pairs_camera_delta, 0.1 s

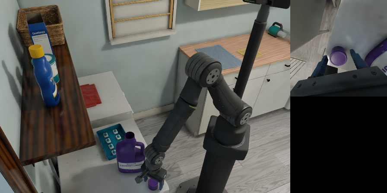R 39 414 1098, 0 78 63, -85 -33 41, 73. Camera 1779, 0 -78 -63

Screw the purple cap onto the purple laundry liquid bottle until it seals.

position x=+0 y=+0 z=+0 grip=-40
